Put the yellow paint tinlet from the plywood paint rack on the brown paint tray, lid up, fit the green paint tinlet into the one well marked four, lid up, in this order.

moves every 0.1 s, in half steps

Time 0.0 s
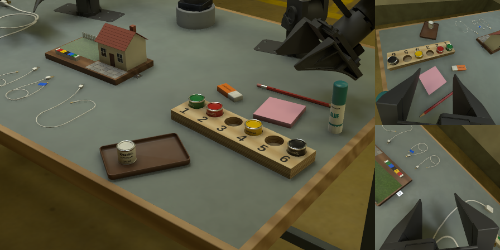C532 R397614576475568431417448480075 L542616492427564475473507596075

L500500500500500500467
L497494506491508495500
L495484514477522484500
L495478517465534478500
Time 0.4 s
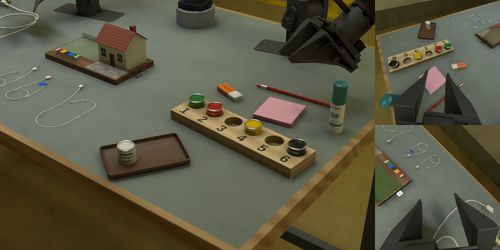C532 R397614576475568431417448480075 L542614494429566475483518597042

L493478516460538476500
L495484511458540474500
L496488507457540473500
L496492502457540473500
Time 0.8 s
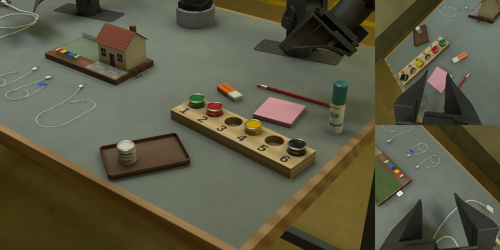C532 R397614576475568431417448480075 L540611496434570475514545588042

L494494497458540474500
L493498490458540474500
L494500486457540476500
L492504482457540476500
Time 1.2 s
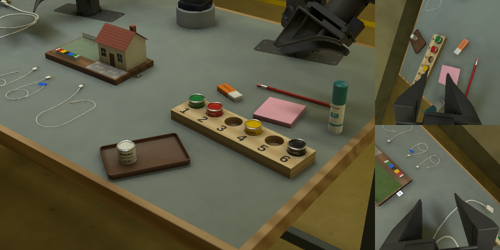C532 R397614576475568431417448480075 L539612494438574472545562564042

L492508479458540474500
L492512476460540476500
L491512472460540476500
L491514469458540474500
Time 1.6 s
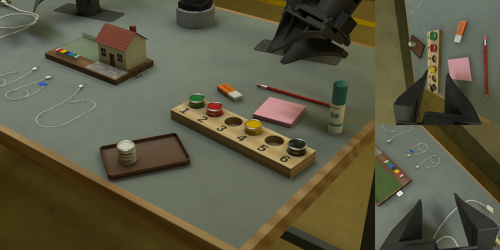C532 R397614576475568431417448480075 L537614490443575467569566530042

L489516465458540474500
L491520463460540476500
L488522464461540474500
L486522465460538473500
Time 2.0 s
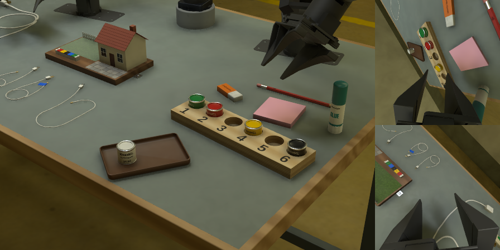C532 R397614576475568431417448480075 L535618483446575462583556492042

L486520462458540474500
L486520462458540474500
L486520462458538474500
L485520464460538473500
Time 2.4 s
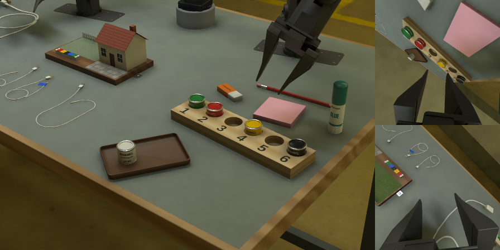C532 R397614576475568431417448480075 L532621475448572454584533456042

L485520464460536473500
L484516465460536473500
L484510471463532476500
L490506479473524482500
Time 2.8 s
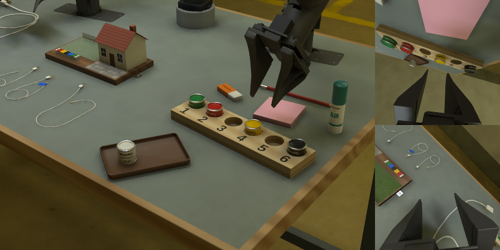C532 R397614576475568431417448480075 L529623469449568447574504433042

L495504490487512490500
hold
hold
L493516496497502497500
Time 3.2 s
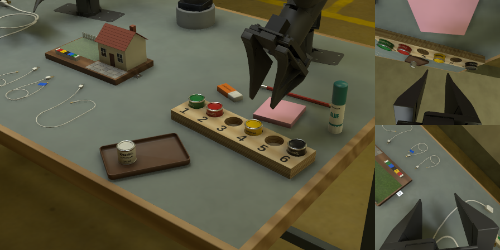C532 R397614576475568431417448480075 L529624468449567447572500430042

L487528490494502494500
L484538488494502494500
L485536486494502494500
L488532489
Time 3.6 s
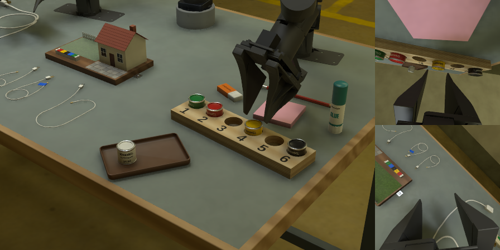C532 R397614576475568431417448480075 L526630465450567445571494430042

L491528492
L496524496
L497520497
L497512500
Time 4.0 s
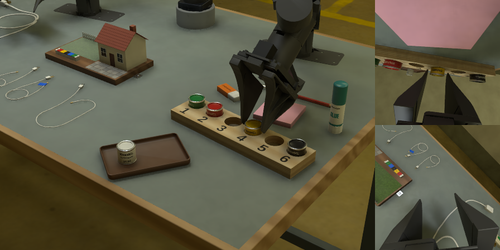C532 R397614576475568431417448480075 L525634464450567444571494429042

hold
hold
hold
L501504501501498499460
L499504501501498499460
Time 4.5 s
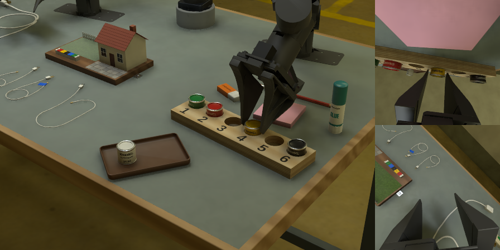C532 R397614576475568431417448480075 L525634464451567444571494430031

L499504501500500500469
hold
L499490501
L496468499
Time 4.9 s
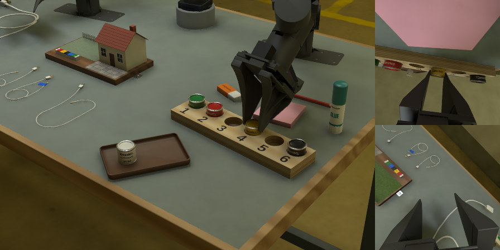C532 R397614576475568431417448480075 L525633464451567444571494430031

L486448495497500500500
L476440491496496502500
L454450487496486504500
L432468479496474504500
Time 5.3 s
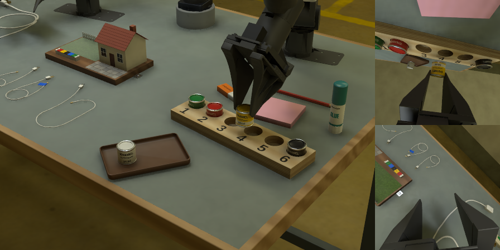C532 R397614576475568431417448480075 L519624463454566441576494435031

L422482478496466504500
L425490481497464503500
L430494483497462503500
L432498482499462501500
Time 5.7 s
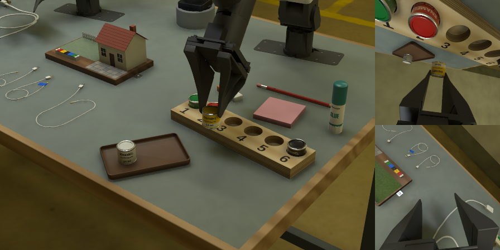C532 R397614576475568431417448480075 L504623459470565430590494456031

L430500483499462501500
L423500482499462501500
L422506484500468503500
L423518482500474503500
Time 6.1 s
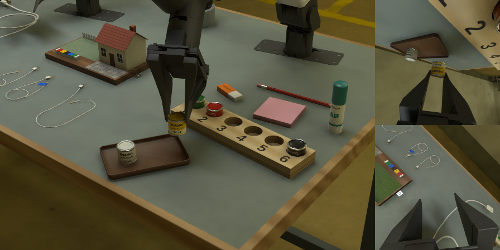C532 R397614576475568431417448480075 L490624456487565425598496479031

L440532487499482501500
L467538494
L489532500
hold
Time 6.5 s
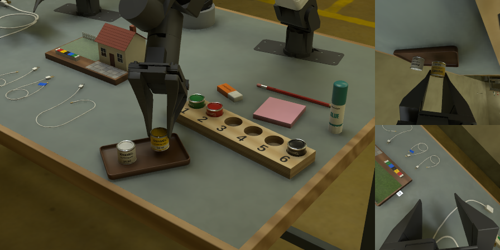C532 R397614576475568431417448480075 L484631455491565424599496484031

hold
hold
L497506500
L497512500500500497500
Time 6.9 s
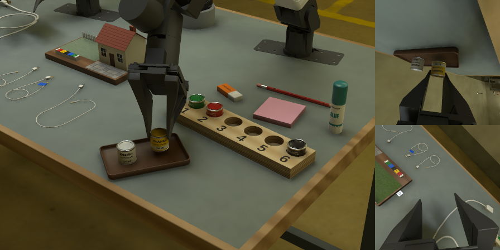C532 R397614576475568431417448480075 L484631455491564424599496484031

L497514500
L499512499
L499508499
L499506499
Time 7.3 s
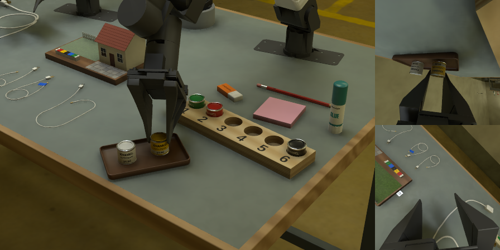C532 R397614576475568431417448480075 L484633455491565424599495484031

hold
hold
hold
L500504500500500500511
hold
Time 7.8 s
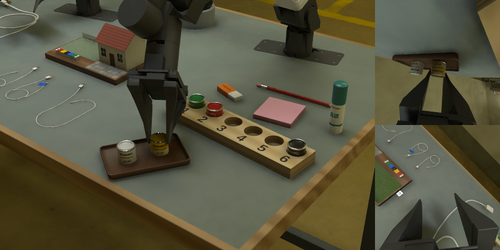C532 R397614576475568431417448480075 L484633455491565424599495485041

hold
hold
L502494507
L506476522
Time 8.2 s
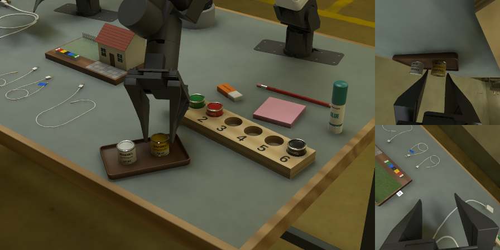C532 R397614576475568431417448480075 L484633456491565424599495484042

L515464542500506500500
L521460559499520501500
L526470560499530501500
L528484554499536501500
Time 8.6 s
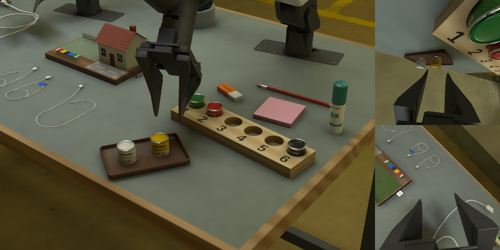C532 R397614576475568431417448480075 L489626466480564426595495470042

L524494547500538500500
L527500545500536500500
L528500546500538500500
L530500550500538500500
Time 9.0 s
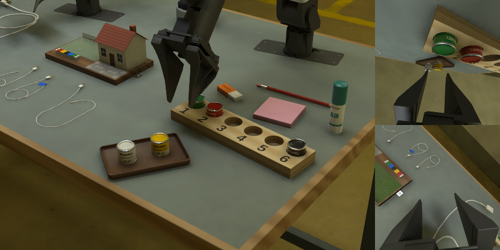C532 R397614576475568431417448480075 L494626476462565434584495447042

L530502556500536503500
L534504563501532501500
L531508560500524500500
L522510546
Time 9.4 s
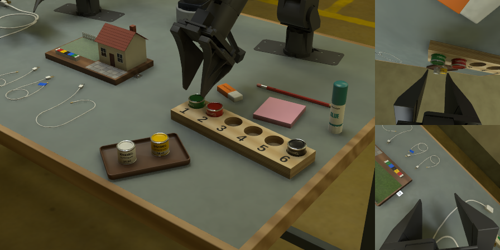C532 R397614576475568431417448480075 L499627487449564443572496431042

L513510527500504500500
hold
hold
hold
L496510504
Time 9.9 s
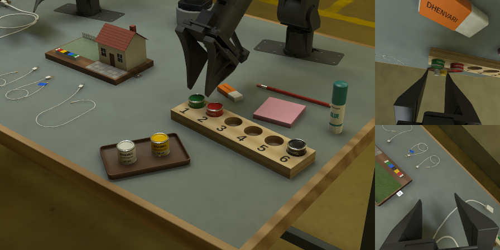C532 R397614576475568431417448480075 L501628489449565443572496431042

L493520504500502503500
L496526502
L499522499
L497516500
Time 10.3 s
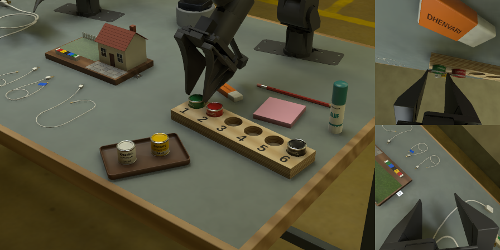C532 R397614576475568431417448480075 L500632489448564443572497430042

L499512499
hold
L499506501
hold
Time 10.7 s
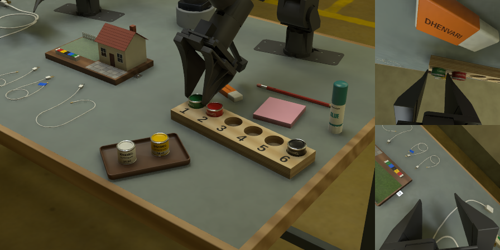C532 R397614576475568431417448480075 L499633489448564444572497430042

hold
L503504500501500499460
L501504501501500499460
L499502501500500500467
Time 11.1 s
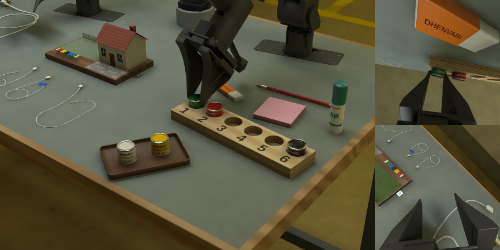C532 R397614576475568431417448480075 L499633489448564443572497430031

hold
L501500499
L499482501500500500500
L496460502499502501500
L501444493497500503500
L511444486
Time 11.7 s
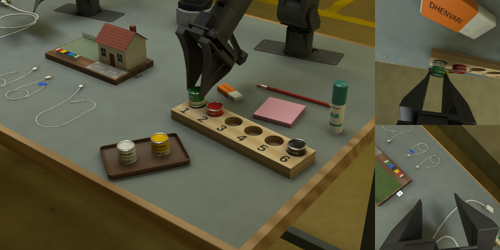C532 R397614576475568431417448480075 L500628489448564443572497430031

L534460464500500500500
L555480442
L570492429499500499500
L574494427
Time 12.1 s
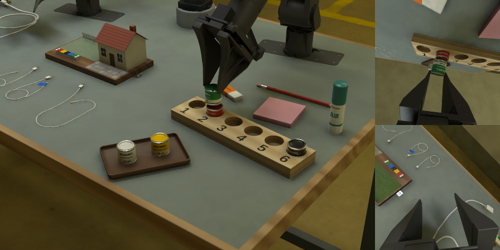C532 R397614576475568431417448480075 L510623480448564443572496430031

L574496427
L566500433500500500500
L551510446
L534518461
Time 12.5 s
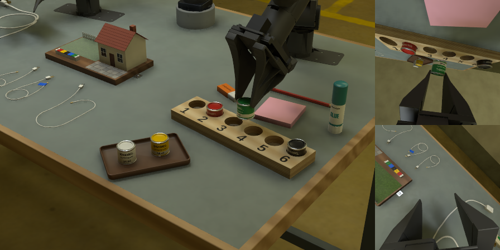C532 R397614576475568431417448480075 L523624467449564443572496430031

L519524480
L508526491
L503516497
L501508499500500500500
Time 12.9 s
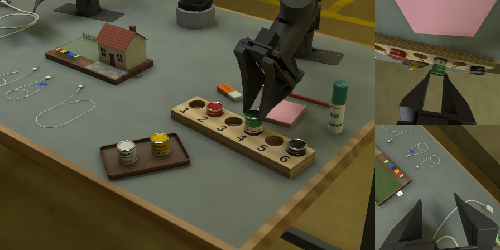C532 R397614576475568431417448480075 L525628465449565444572496430031

hold
hold
L500504497
L500508497
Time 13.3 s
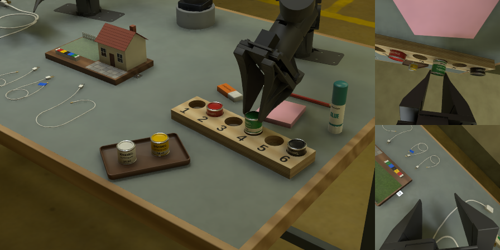C532 R397614576475568431417448480075 L525629465449565444572496430031

L501510499
L500510500
L503514500
L500516500
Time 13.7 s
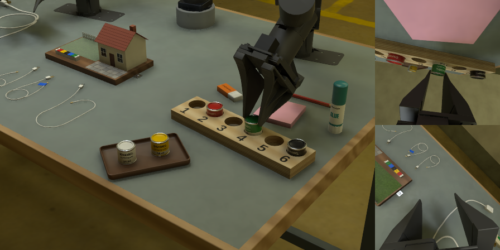C532 R397614576475568431417448480075 L525631465449565444572496430031

L500516500
L499514501
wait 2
L501504501500500500500
hold
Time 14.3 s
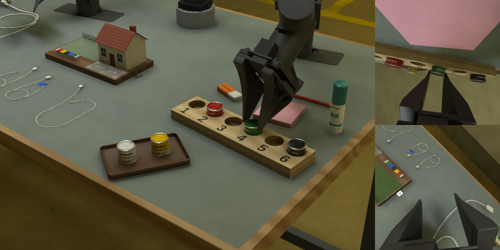C532 R397614576475568431417448480075 L525633464449564443572496430031

L500506503500500500512
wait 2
L500502500
L500498500
L506480500
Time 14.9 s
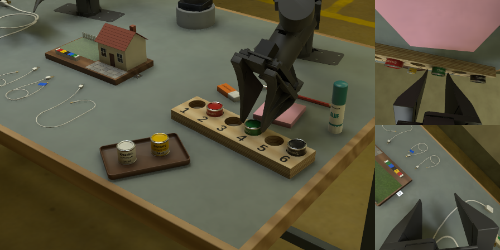C532 R397614576475568431417448480075 L525633465448564443571496430043

L508456500
L511430503
L517418508
L523422519
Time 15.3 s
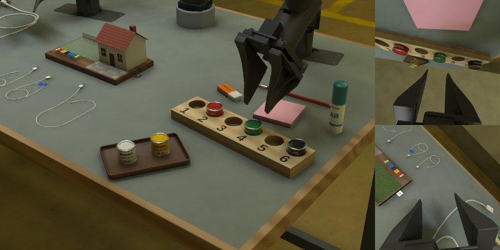C532 R397614576475568431417448480075 L527622466449564443572496431043

L525434526
L522450523
L515464517
hold
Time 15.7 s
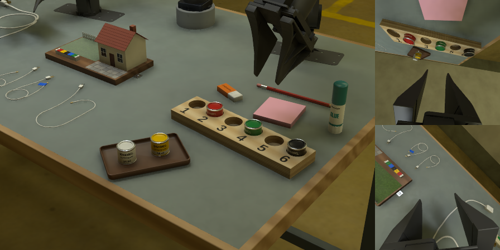C532 R397614576475568431417448480075 L531612470449565443572496431043

L503490503
hold
hold
hold
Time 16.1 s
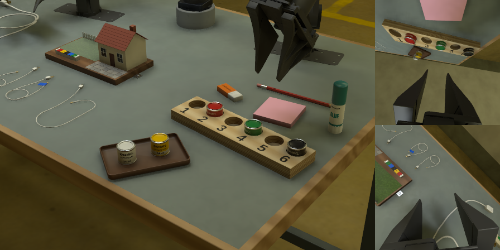C532 R397614576475568431417448480075 L532612471449565444572496431043

hold
hold
hold
hold
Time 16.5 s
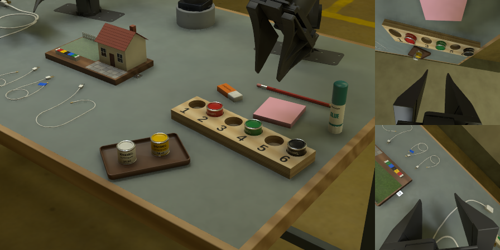C532 R397614576475568431417448480075 L532612471449565444572496431043

hold
hold
hold
hold
hold
hold
hold
hold
hold
hold
hold
hold
hold
hold
hold
hold
hold
hold
hold
hold
hold
hold
hold
hold
hold
hold
hold
hold
hold
hold
hold
hold
hold
hold
hold
hold
hold
hold
hold
hold
hold
hold
hold
hold
hold
hold
hold
hold
hold
hold
hold
hold
hold
hold
hold
hold
hold
hold
hold
hold
L500494500
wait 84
done
